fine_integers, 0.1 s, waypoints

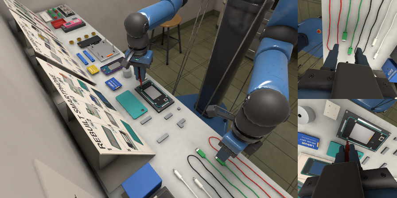R 402 -88 105, 0 0 -100, -57 82 0, 13. L 396 332 102, 0 0 -100, 100 -1 0, 43. Base. Camera 693 349 605, -38 -50 -78, -78 63 -2
40247,-8776,10463,-9340,29967,-13,1287,39568,33222,10235,22285,22113,-44,4317,0,0,0

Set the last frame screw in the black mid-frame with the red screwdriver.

40214,-8770,10478,-9348,29970,-12,9,39603,33236,10229,22252,22051,25,4317,56,-41,1
